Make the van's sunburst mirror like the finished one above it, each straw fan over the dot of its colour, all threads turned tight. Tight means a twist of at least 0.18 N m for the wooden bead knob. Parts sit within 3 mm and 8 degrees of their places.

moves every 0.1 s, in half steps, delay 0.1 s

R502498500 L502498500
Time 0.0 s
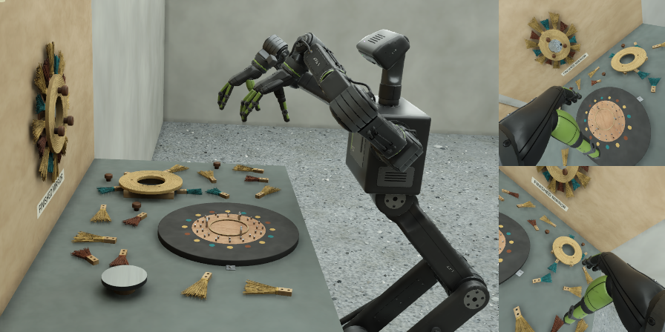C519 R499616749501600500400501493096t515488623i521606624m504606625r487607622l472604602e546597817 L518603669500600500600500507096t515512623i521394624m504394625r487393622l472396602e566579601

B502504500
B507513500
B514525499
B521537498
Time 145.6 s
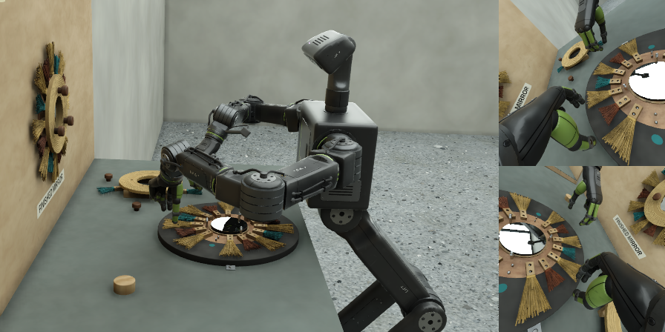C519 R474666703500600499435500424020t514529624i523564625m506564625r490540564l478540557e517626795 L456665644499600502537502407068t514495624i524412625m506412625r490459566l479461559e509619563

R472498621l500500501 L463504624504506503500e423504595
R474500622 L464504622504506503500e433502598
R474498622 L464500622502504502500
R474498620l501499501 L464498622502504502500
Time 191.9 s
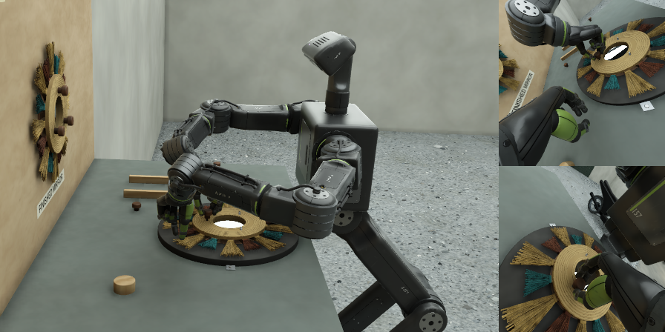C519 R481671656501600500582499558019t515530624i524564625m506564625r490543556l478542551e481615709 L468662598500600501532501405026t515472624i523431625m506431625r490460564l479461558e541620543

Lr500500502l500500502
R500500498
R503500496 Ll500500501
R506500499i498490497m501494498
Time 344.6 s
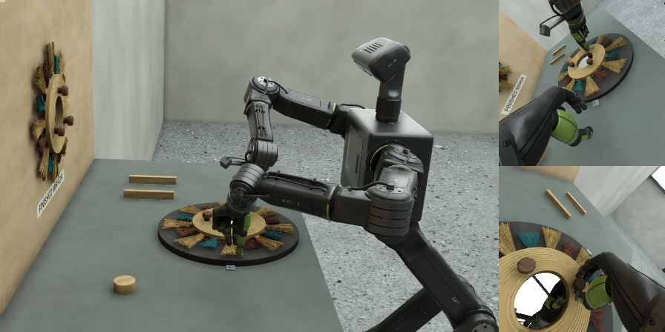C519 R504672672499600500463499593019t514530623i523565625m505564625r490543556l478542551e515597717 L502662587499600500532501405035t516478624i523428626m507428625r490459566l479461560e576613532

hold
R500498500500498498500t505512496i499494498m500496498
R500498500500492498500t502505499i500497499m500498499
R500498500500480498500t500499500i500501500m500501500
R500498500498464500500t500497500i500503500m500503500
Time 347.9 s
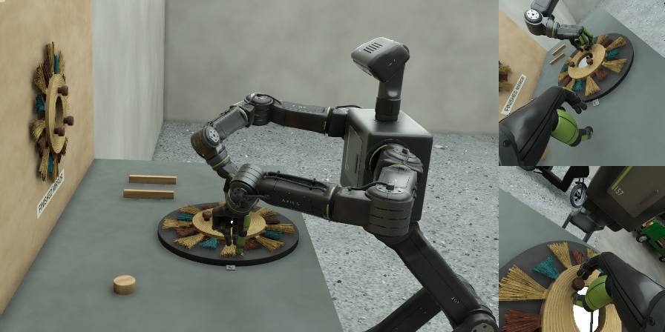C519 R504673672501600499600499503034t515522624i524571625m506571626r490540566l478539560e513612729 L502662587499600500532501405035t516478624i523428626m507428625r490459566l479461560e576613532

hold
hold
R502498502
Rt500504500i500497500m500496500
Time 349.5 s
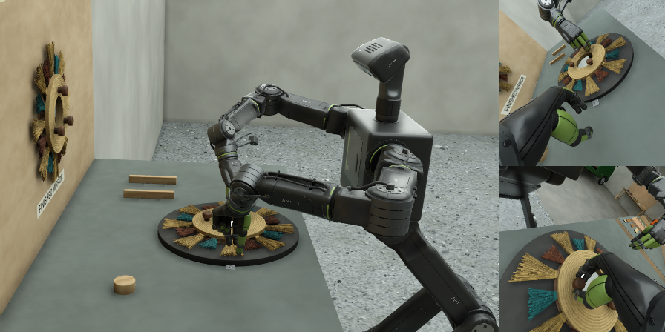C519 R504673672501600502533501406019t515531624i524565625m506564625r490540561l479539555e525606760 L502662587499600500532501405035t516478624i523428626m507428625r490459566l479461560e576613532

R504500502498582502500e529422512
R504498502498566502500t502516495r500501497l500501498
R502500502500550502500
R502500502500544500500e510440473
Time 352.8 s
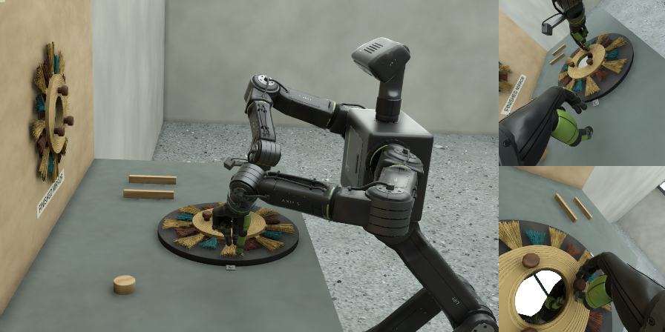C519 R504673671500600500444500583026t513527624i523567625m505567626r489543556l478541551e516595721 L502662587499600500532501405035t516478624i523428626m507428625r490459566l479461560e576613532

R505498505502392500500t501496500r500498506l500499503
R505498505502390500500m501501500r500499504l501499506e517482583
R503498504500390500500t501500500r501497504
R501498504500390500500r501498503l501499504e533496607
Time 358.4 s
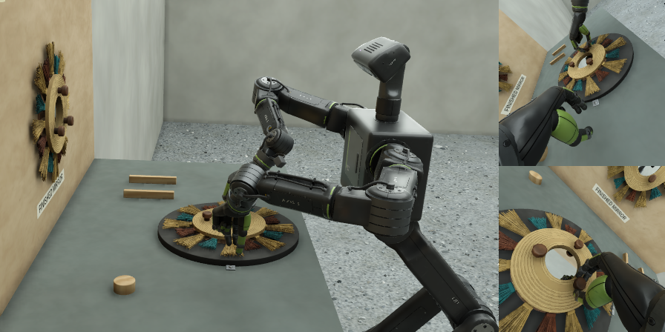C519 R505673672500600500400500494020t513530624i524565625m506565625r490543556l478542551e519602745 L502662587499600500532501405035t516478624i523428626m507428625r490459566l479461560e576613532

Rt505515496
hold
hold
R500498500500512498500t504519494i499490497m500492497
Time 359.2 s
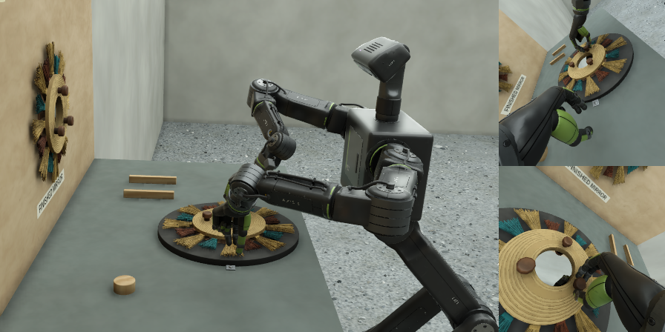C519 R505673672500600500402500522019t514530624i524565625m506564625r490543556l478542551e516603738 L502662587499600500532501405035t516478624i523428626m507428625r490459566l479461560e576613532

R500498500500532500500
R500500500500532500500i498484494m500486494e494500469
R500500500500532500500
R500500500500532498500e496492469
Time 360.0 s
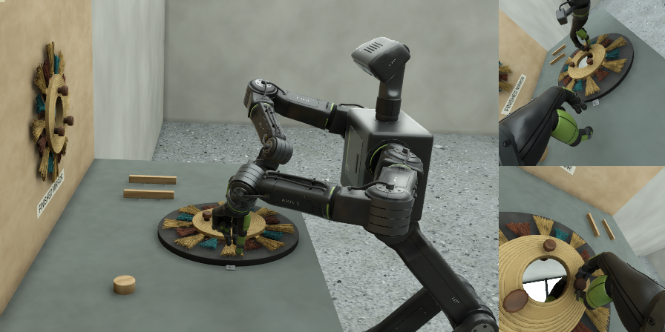C519 R504673672500600500422500563019t511531624i524563625m507565625r490543556l478542551e515599725 L502662587499600500532501405035t516478624i523428626m507428625r490459566l479461560e576613532

R502500500500532498500
R502500500500532498500t512531487m499484493
R502498500500530498500
R502498500500524500500t515531487
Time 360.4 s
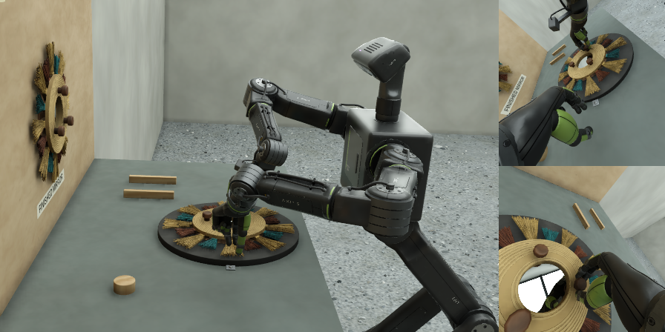C519 R504673672500600500438500579018t509531623i524563625m507565625r490543556l478542551e514600721 L502662587499600500532501405035t516478624i523428626m507428625r490459566l479461560e576613532

R502500500500516500500
R502500500500512498500e501496492
R502500500500512498500t516531487
R502500500500512498500
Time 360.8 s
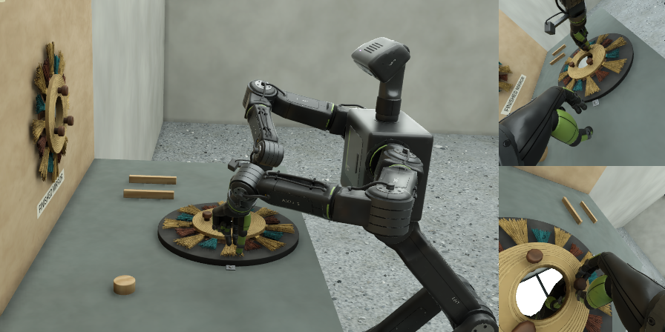C519 R504673672500600501447500585018t509531623i524563625m507565625r490543556l478542551e514600720 L502662587499600500532501405035t516478624i523428626m507428625r490459566l479461560e576614532

R502500500498512500500t517531486e501494492
R502500500498512500500
R502498502500500500500t518531486
hold
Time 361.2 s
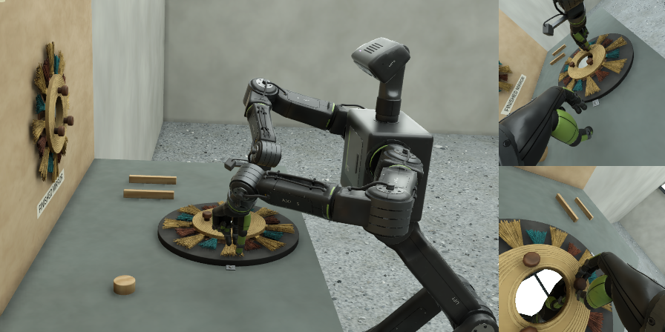C519 R504673672500600500453500588018t510531623i524563625m507565625r490543556l478542551e515599719 L502662587499600500532501405035t516478624i523428626m507428625r490459566l479461560e576613532

hold
hold
hold
R502498502500500500500t517531486i497484495
hold
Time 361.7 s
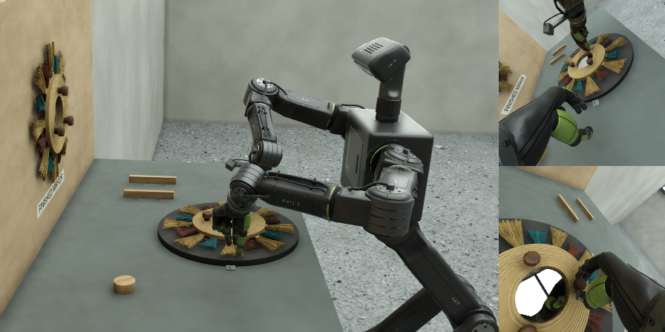C519 R504673672500600500451499587018t513531624i524564625m507565625r490543556l478542551e515598719 L502662587499600500532501405035t516478624i523428626m507428625r490459566l479461560e576613532

hold
Rt507529487i496484494m499483492
Rt489515494i498487495m499485494
Rt489506499m499487495
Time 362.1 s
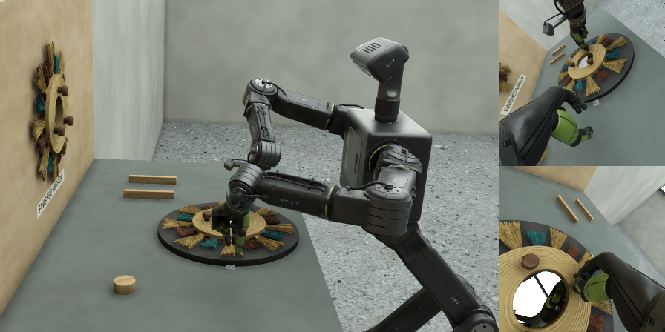C519 R503673673499600501451499587000t530554614i522558624m506559623r490543556l478542551e515598720 L502662588499600500532500405035t516478624i523428626m507428625r490459566l479461560e576613532

Ri499488496
Rt490507497i499487495m499487494
Rt492507497i498486495m500486493
Rt491499501i499492498m500491496r500499502l500499501
Rt489482506i500504501m501503500r500499504l501499502
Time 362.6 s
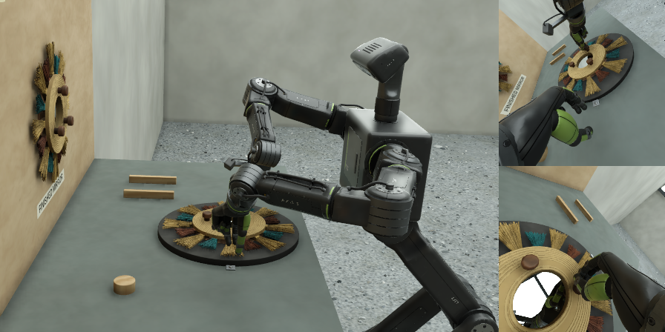C519 R503673673499600501452499587000t530555616i523558624m506559624r490543556l478542551e515598719 L502662587499600500532501405035t516478624i523428626m507428625r490459566l479461560e576614532

Rt487470508i501513502m500511501r500498508l501498507
Rt487468508i501513502m500513501r500499505l500498505
Rt484462508i501510501m500511501l500499503
Rt486468504m500504500r500500502l500500502
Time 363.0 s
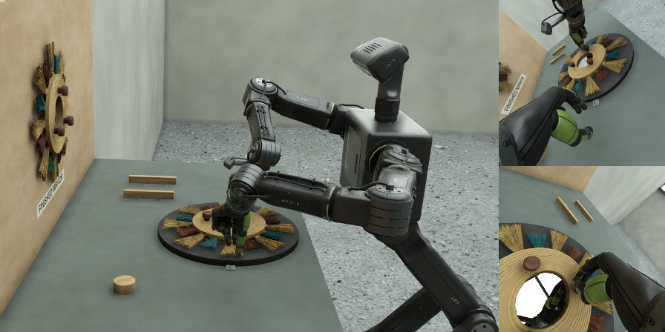C519 R503673671499600500451499587023t523532623i523570627m506570625r490541563l478540557e515598719 L502662587499600501532501405035t516478624i523428626m507428625r490459566l479461560e576614532

Rt493488501i500501499
Rt500503500i500499499r500500502
Rt502510500m500499500r500500502l500500501
hold
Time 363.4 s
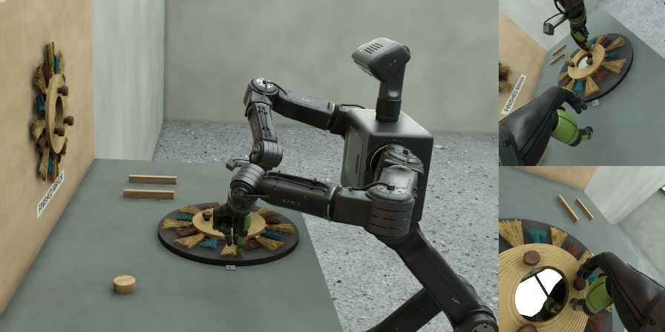C519 R504673672500600501451499587041t513516624i524571626m507572625r490541565l478540558e515598719 L502662587499600500532501405035t516478624i523428626m507428625r490459566l479461560e576613532

R502486500r500499501
R502470502l501499501e508472499
R499448510500498500500e517444508
R499434522500492500500e521442527
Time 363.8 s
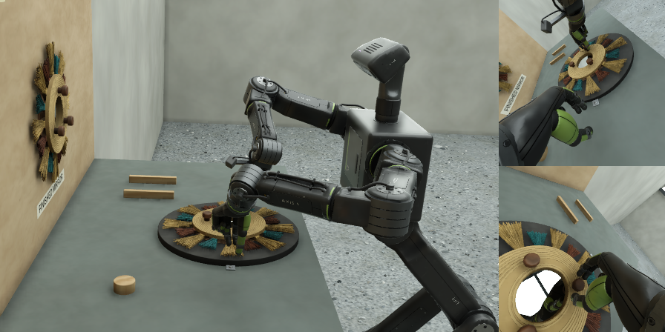C519 R504669672500600501451499587034t515522624i524571625m507571625r490540566l479539559e516592720 L502662587499600500532501405035t516478624i523428626m507428625r490459566l479461560e576613532

R494446544500482500500e517466559
R490472565500474498500e513492584
R484490589500466498500
R481496602500458500500
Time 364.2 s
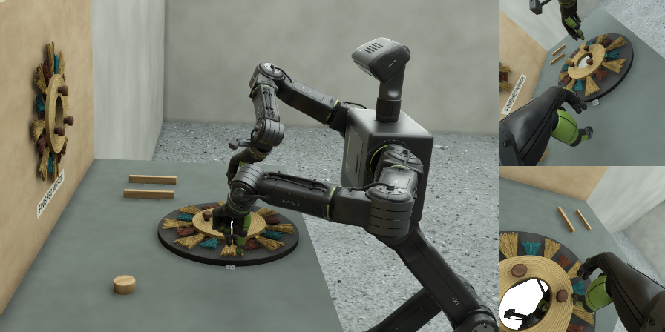C519 R502660682500600500438500579034t515522624i524571625m507571625r490540566l479539560e521588737 L502662587499600501532501405035t516478624i523428626m507428625r490459566l479461560e576613532

R482498607500454500500
R484496607500454500500
R482490609500454500500e591522639
R482484607500456500500e605528626
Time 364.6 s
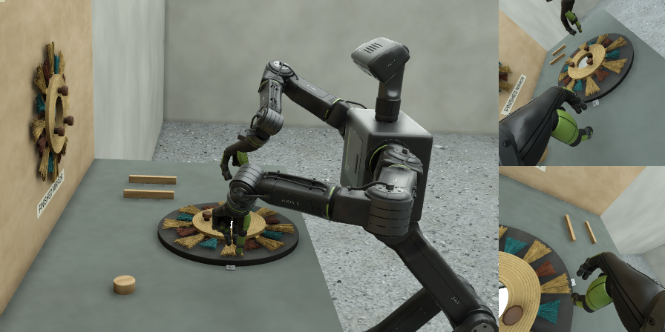C519 R497659708501600500413501550034t515522624i524571625m507571625r490540566l479539560e536592768 L502662587499600500532501405035t516478624i523428626m507428625r490459566l479461560e576613532

R484480595500460500500
R488480581502466500500
R491484557502476500500
R496490534502486500500
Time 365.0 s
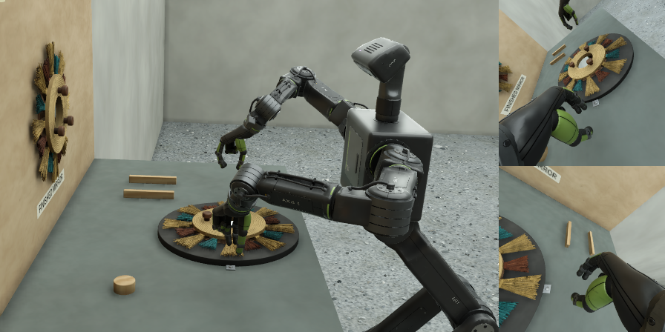C519 R495656724501600500404501529034t515522624i524571625m507571625r490540566l479539560e555600786 L502662587499600500532501405035t516478624i523428626m507428625r490459566l479461560e576614532

R498494516
R499496504500498500500
R502498500
hold
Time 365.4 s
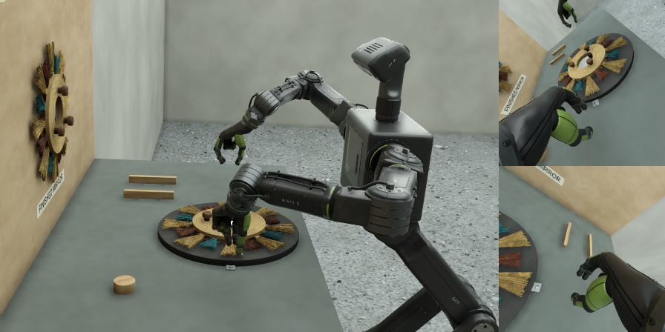C519 R494655727501600500403501524034t515522624i524571625m507571625r490540566l479539560e557601787 L502662587499600500532501405035t516478624i523428626m507428625r490459566l479461560e576614532

hold
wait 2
R502498498
hold
hold
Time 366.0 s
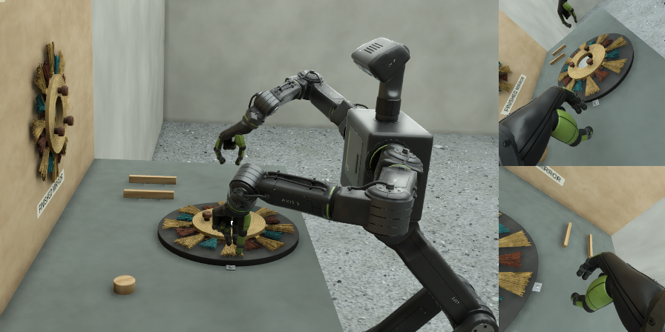C519 R494655727501600500403501524034t515522624i524571625m507571625r490540566l479539560e557601787 L502662587499600500532501405035t516478624i523428626m507428625r490459566l479461560e576613532

hold
hold
hold
hold
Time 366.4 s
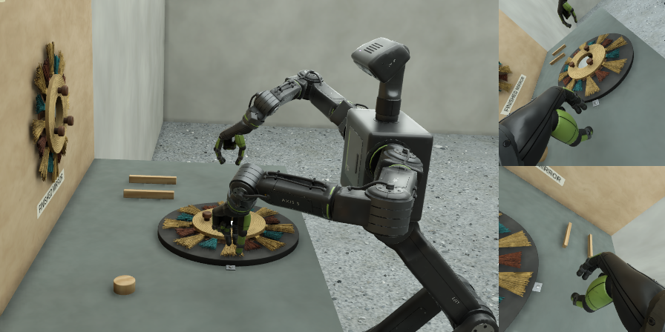C519 R494655727501600500403501524034t515522624i524571625m507571625r490540566l479539560e557601787 L502662587499600500532501405035t516478624i523428626m507428625r490459566l479461560e576613532

hold
hold
hold
hold
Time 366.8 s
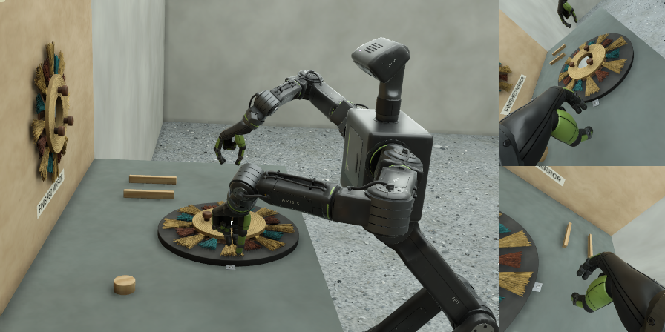C519 R494655727501600500403501524034t515522624i524571625m507571625r490540566l479539560e557601787 L502662587499600500532501405035t516478624i523428626m507428625r490459566l479461560e576613532

done
